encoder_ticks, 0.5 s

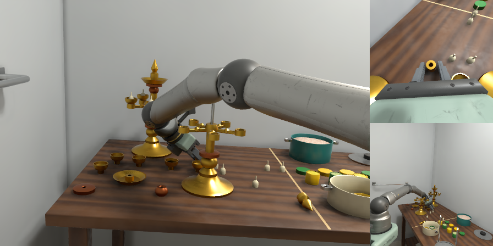R joints -3 77 -19 42 -30 71 -71, 727 -199 20, -12 -72 -68, -99 16 0, 33. Torso joints 480. Base. Camera -4 566 376, 71 -67 -23, -68 -73 5
2010,2923,1836,2523,1708,2861,1241,33,480,0,0,2048

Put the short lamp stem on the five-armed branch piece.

2010,2924,1836,2522,1708,2862,1241,0,480,0,0,2048
